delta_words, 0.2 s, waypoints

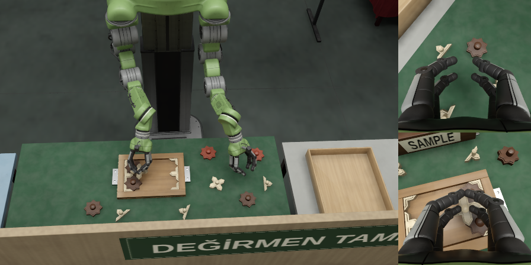R -180 1591 898, -11 77 -63, -99 0 16, 0, tips 18 -6 146, 18 7 146, -18 16 146, -18 -14 146. L 284 1578 905, 35 79 -51, -83 1 -56, 27, tips 18 22 146, 18 -22 146, -18 -22 146, -18 22 146. Base. Camera 1674, 4 82 57, 100 -5 0

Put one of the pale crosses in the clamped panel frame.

R right 11 down 3 away 2 tipaway 0t500502499i500497498m500496499r500504499 L right 0 open 1i500500500m500500500r500500500 B500500500
